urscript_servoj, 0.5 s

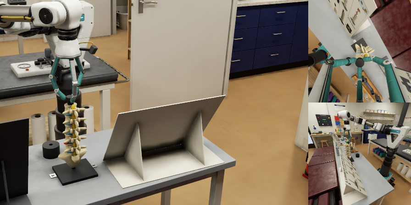R joints 120 51 -108 79 -75 96 -81, 585 -298 288, 0 0 -100, 30 -95 0, 23, tips 0 -17 198, 16 8 199, -15 9 199. Torso joints 317. Base. Camera 1762 -909 849, -71 58 -40, 62 78 4
servoj([2.0985, 0.8903, -1.8828, 1.3837, -1.3060, 1.6800, -1.4177])
rq_move(222)
set_thumb([0.000, -0.017, 0.198])
set_index([0.016, 0.008, 0.199])
set_middle([-0.015, 0.009, 0.199])
set_torso([0.317])
set_base([0.000, 0.000, 0.0000])

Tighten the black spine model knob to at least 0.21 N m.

servoj([2.1543, 0.8820, -1.9670, 1.3873, -1.2663, 1.6451, -0.2176])
rq_move(244)
set_thumb([0.000, 0.007, 0.189])
set_index([-0.017, -0.008, 0.184])
set_middle([0.014, -0.010, 0.185])
set_torso([0.316])
set_base([0.000, 0.000, -0.0004])
